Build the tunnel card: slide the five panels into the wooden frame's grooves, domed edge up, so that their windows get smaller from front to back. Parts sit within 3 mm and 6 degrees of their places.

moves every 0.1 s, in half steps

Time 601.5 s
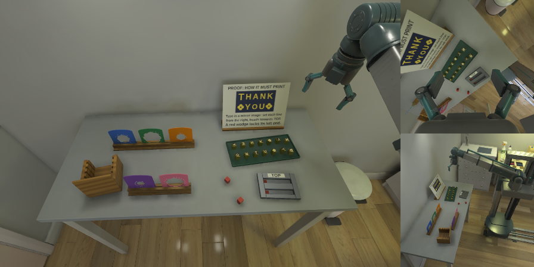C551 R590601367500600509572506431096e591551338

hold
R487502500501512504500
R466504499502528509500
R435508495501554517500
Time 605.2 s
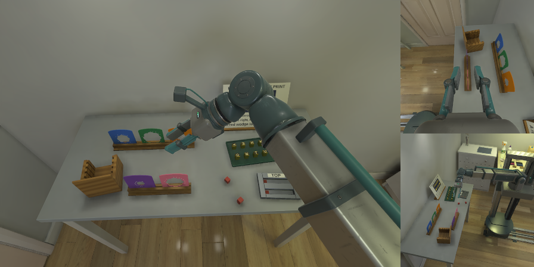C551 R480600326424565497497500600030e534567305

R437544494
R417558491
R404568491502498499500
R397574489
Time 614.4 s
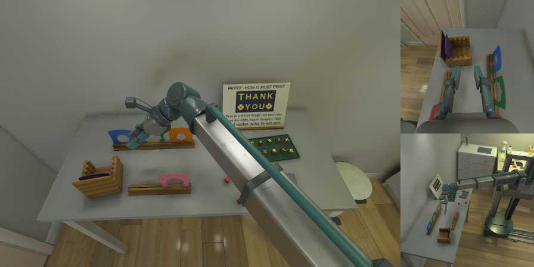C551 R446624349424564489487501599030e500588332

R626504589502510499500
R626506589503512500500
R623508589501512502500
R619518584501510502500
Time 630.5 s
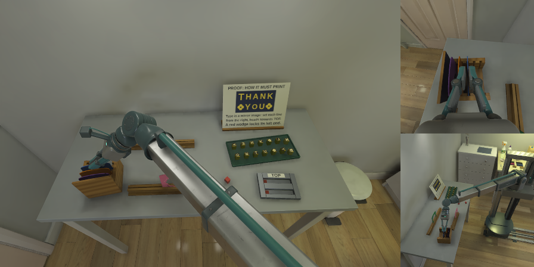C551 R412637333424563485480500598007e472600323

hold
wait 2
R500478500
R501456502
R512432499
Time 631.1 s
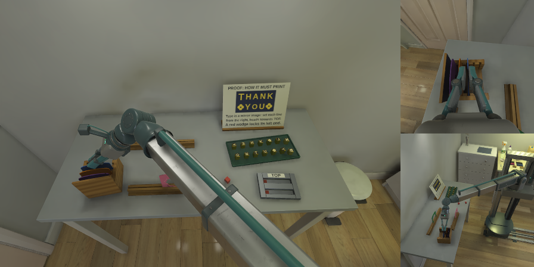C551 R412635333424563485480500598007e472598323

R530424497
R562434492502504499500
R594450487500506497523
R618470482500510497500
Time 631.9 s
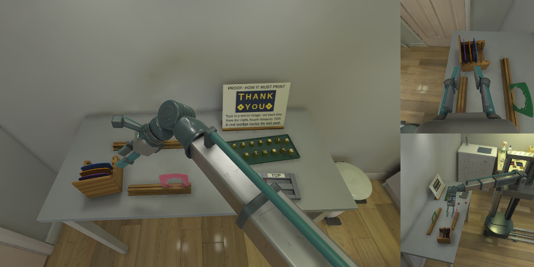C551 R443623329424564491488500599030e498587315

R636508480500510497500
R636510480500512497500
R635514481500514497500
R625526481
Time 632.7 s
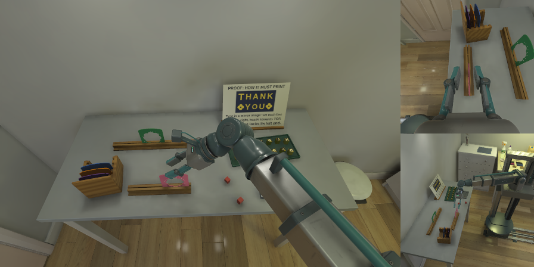C551 R476630324424565497496500600030e530592304

hold
R502506499
hold
hold
hold
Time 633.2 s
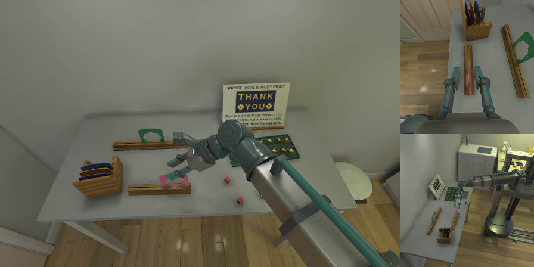C551 R477632324425566498497500600030e531594303

R500520503
R498538504
R498548504
R500546503
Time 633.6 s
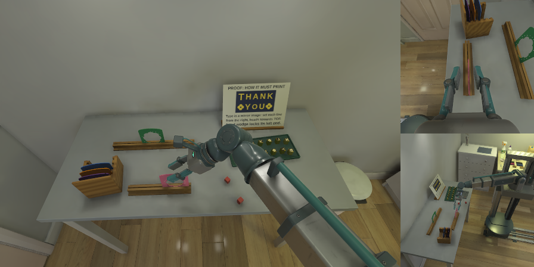C551 R477636324425566497497500600030e531597304

R500532500
R500518500
hold
R500502500500500500470
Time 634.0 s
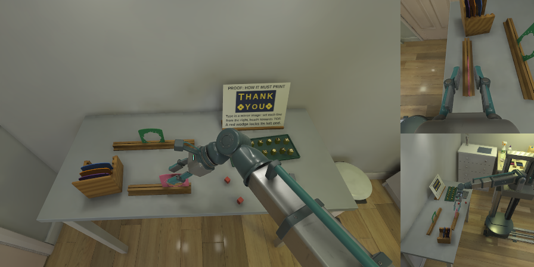C551 R477640325425566497497500600030e531601304

R500500500
hold
hold
hold
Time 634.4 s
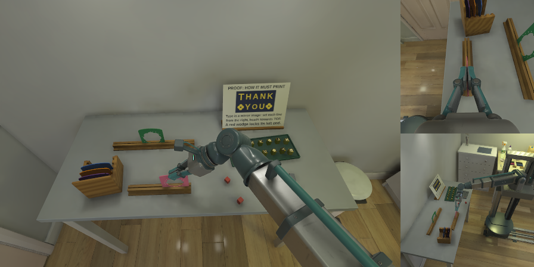C551 R477640325425566497497500600002e531601304

hold
hold
hold
hold
hold
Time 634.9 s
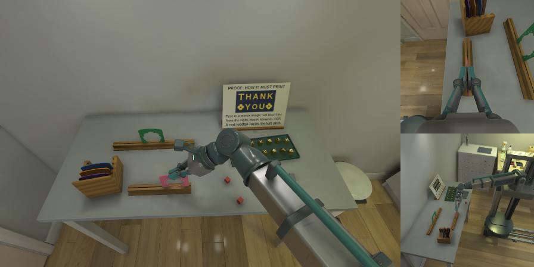C551 R477640325425566497497500600002e531601304

R500474500
R498444501
R491408502
R480384503
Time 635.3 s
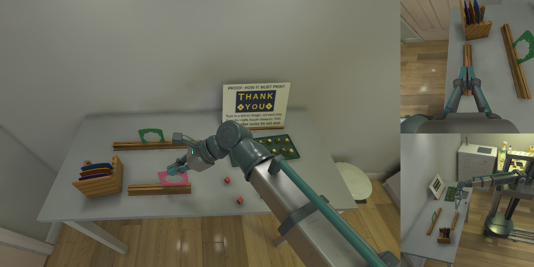C551 R476633325425566498497500600002e530595304

R456374509
R433378515
R404398520501494502500
R383422523501490502500
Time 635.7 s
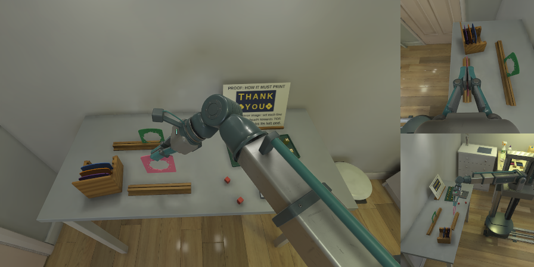C551 R468615327425566497496500600002e523579306

R367448525501486502500
R359470527498486501500
R354484528498488501500
R351494530500488500500
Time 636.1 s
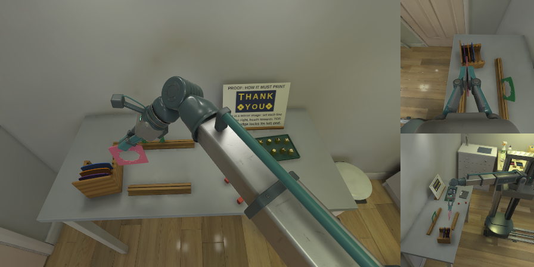C551 R443608331425566491488500599002e503573315

R351498530501490502500
R353500529501490502500
R361504527500490500500
R374510525500490500500
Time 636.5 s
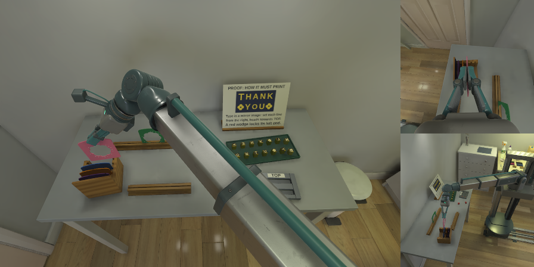C551 R421608336426566487483500598002e481573323

R408518519
R445522510
R475518504
hold
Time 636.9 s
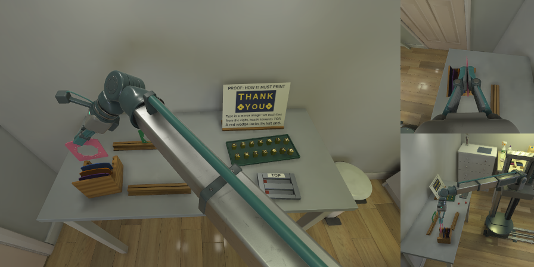C551 R411611338426566485480500598002e470575327

hold
hold
hold
R498526501
R497550502
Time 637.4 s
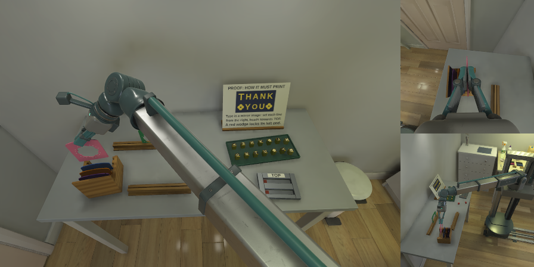C551 R411612338426566485480500598002e469576327

R497566502
R498566504
R500560503
R501556502
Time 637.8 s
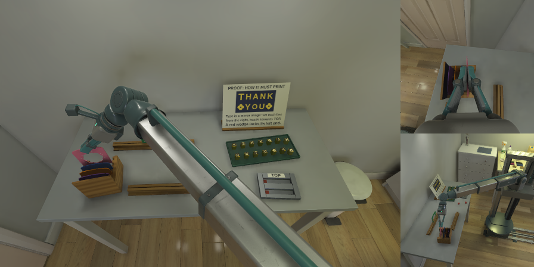C551 R411623338426566485480500598002e469585328

R500564500
R500572500
R500570500
R500560500
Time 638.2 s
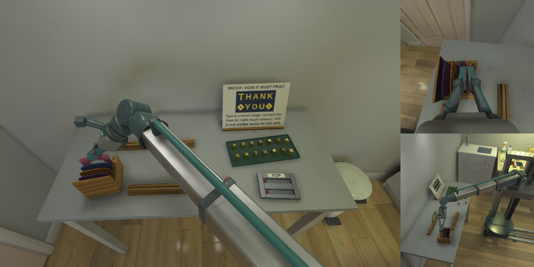C551 R411634338426566485480500598002e469594328

R500538500
hold
hold
hold
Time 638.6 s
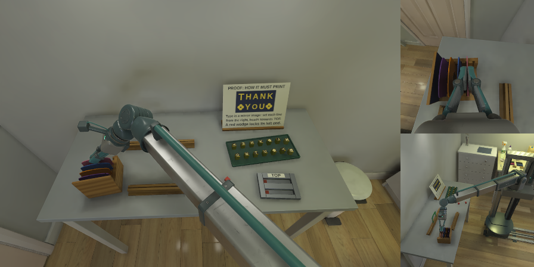C551 R411637338426566485480500598002e469599328

hold
hold
R500500500500500500510
hold
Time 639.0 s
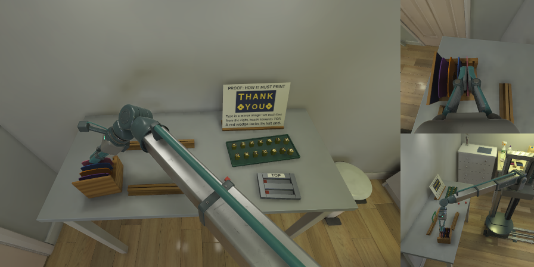C551 R411637338426566485480500598002e469599328

hold
hold
hold
R500500500500500500492
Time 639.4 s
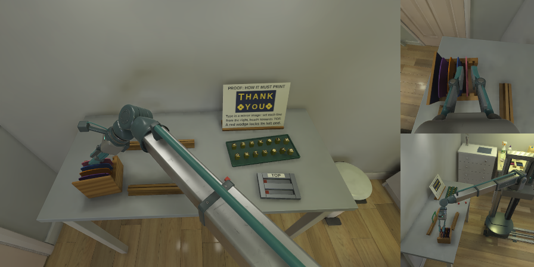C551 R411637338426566485480500598016e469599328

hold
hold
hold
hold
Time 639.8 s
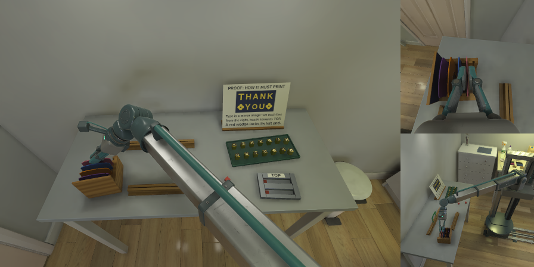C551 R411637338426566485480500598006e469599328

hold
R500474500
R504448502
R518426514
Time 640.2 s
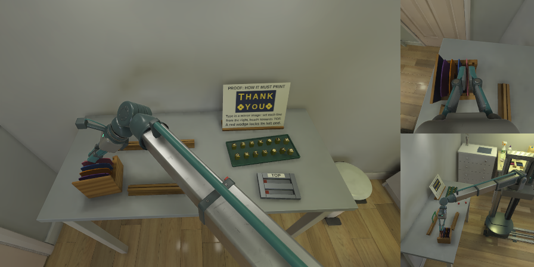C551 R411633338426566485480500598006e469596328

R536422530
R563438555498506501500
R586458575500512503524
R606482590500516503500
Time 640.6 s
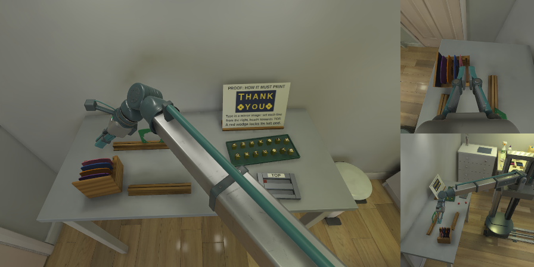C551 R419624345426566487483500599006e477587333

R612494595500516503500
R616506597500516503500
R615514598500516503500
R611526593500516503500
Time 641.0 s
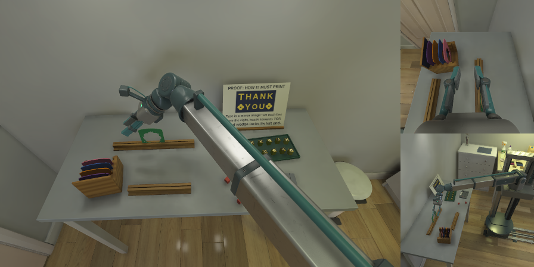C551 R439624362423564494493500600030e493588343

R599536585
R572544560500508500500
R543542535500504500500
R520530515
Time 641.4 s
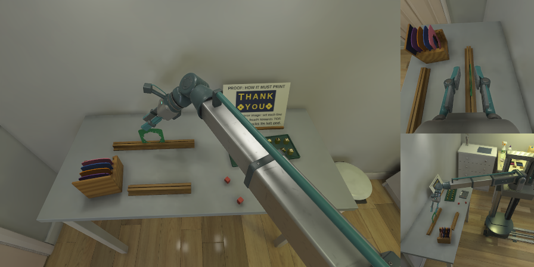C551 R450631371423563497497500600030e505593350

R507516505
hold
hold
hold
hold
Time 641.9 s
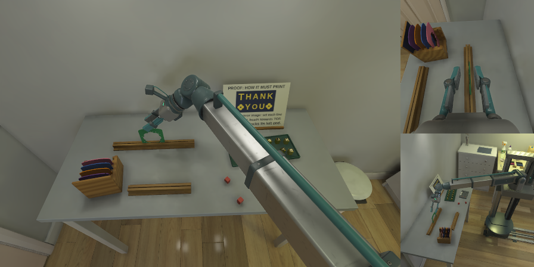C551 R450632372423563498497500600030e506595351

R498520504
R498538507
R498548507
R499546506
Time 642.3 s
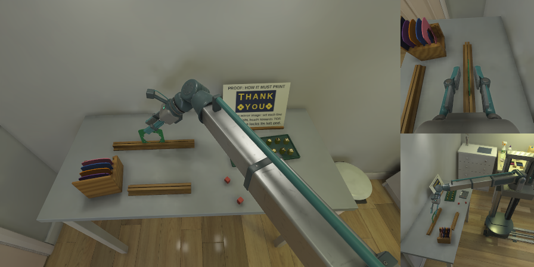C551 R450637372423564498497500600030e506599352

R500530503
hold
R500508500
R502502499500500500470
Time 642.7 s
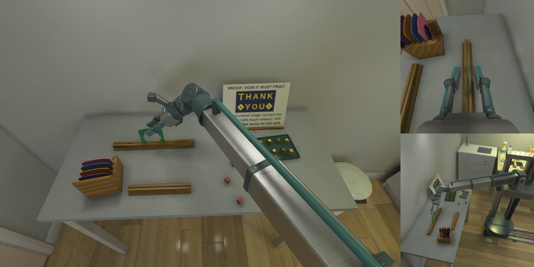C551 R450640373423563498497500600030e506602352

hold
R500500500
hold
hold
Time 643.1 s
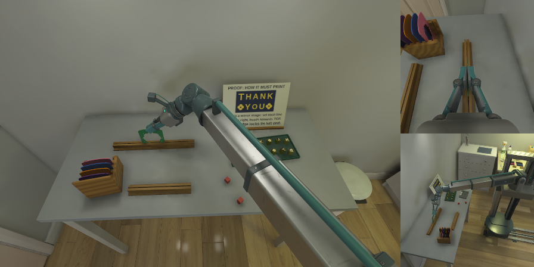C551 R450640373423563498497500600002e506602352

hold
hold
hold
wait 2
R500476500
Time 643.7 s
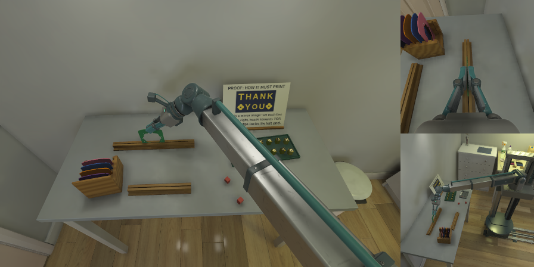C551 R450640373423563498497500600002e506602352

R499450498
R495414494
R487390490
R470378478
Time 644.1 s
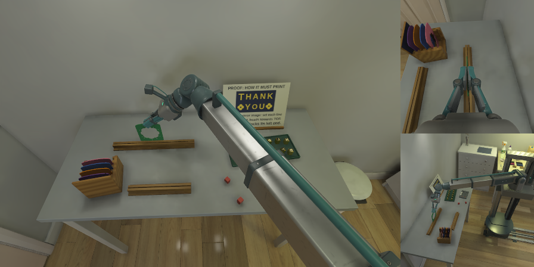C551 R450629372423564498497500600002e505593351

R452380464
R431398447500494500500
R414418435500488500500
R401444425500484500500
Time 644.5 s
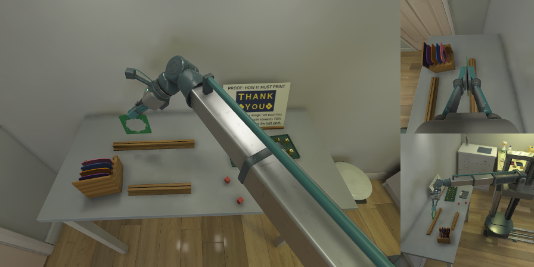C551 R440612365423564496495500600002e497578346

R393464419500482500500
R388480415500484503500
R388490415500484503500
R394502420498486501500
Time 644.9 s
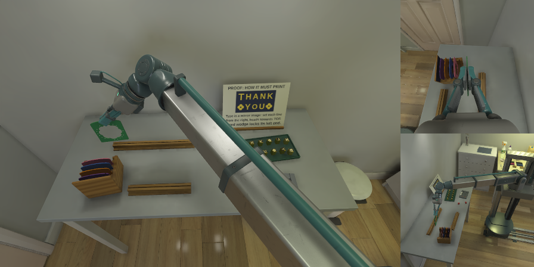C551 R423608352424563489486500599002e481574338

R406510429500488500500
R434518448
R460520468
R483516485
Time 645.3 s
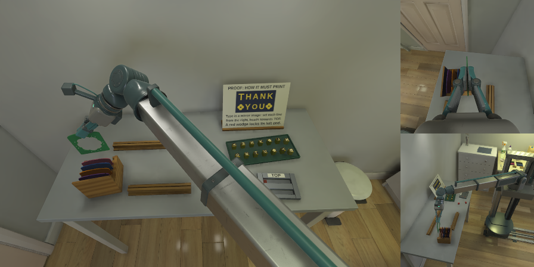C551 R411610343424564485481500598002e470576332

hold
hold
hold
hold
R498526501
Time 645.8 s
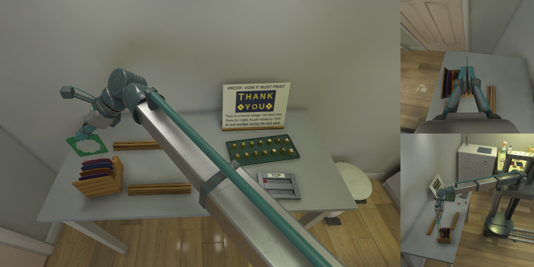C551 R410611342424563485481500598002e469577332

R500552503
R500568503
R500570503
R500560500
